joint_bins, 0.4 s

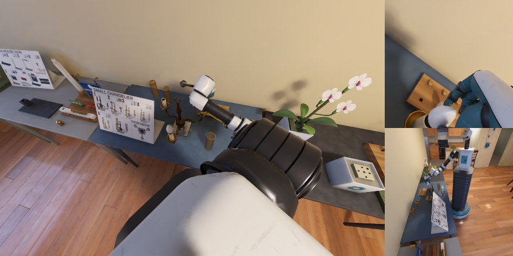R joints -4 42 111 7 -90 70, 390 -485 982, 0 0 -100, 50 -87 0, 15, tips 12 26 125, 17 67 126, 7 45 69, -10 41 62, -22 40 56. Torso joints 458. Base. Head -44 57. Camera 39 -54 1547, 39 -37 -84, -70 -72 0

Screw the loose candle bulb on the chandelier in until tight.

128 128 128 128 128 128 58 126 113 130 126 142 131 128 128 128 128 128 128 128 128 128 128 128 128 128 128 128
